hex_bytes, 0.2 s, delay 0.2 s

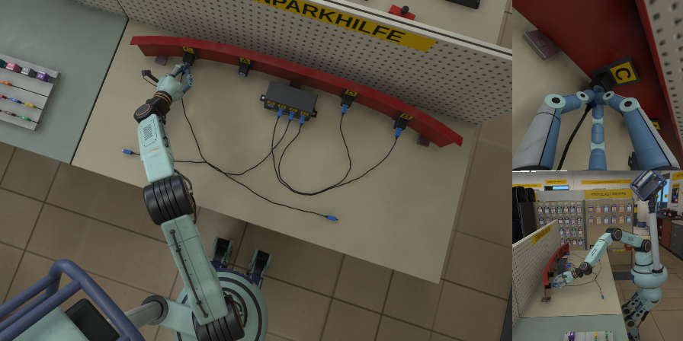R -252 1131 512, 29 45 84, 90 -44 -7, 4, tips 0 -14 145, 3 1 144, -12 7 145. Base. Camera 1193, 0 99 13, 100 0 0

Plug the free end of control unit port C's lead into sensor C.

80B808828800800800FD77FA82D7DA7D57E37E88347DE7C4800800800
